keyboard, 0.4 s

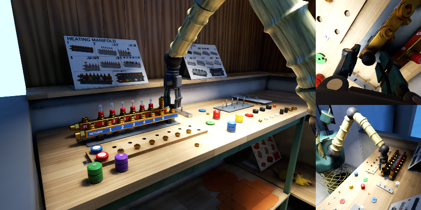R 76 231 942, 1 100 0, -83 1 56, 49. Base. Camera 1218, 0 25 97, 100 0 0

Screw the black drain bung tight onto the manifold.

> f1 x40
